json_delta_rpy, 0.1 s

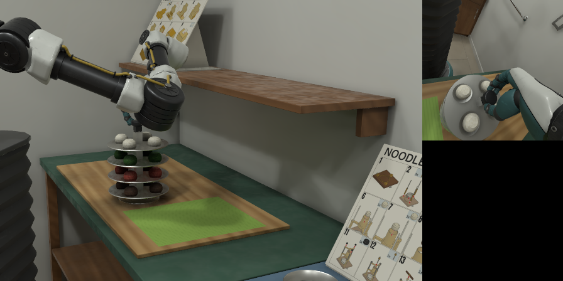R 390 -343 248, -1 1 -100, 17 99 0, 26, tips 14 25 124, 24 66 126, 5 66 125, -10 42 56, -22 42 51. Base. Camera -1133 -776 540, 97 14 -22, 14 -99 1

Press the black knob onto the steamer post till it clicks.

{"arm": {"position": {"x": -0.3, "y": 0.2, "z": -2.3}, "grip": 0.12}}
